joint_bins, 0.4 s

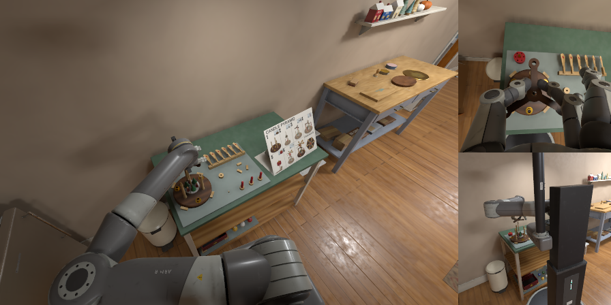R joints -79 87 -90 124 94 76 8, 638 129 257, 58 1 -81, 13 -99 8, 8, tips 0 -18 175, 30 95 177, 0 14 177, -30 96 176. Torso joints 847. Base. Camera 14 129 956, 64 -24 -73, -35 -94 0

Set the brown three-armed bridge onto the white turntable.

130 129 132 128 131 128 131 0 128 128 128 128 128 128 128 128 128 128 128 128 128 128 128 128
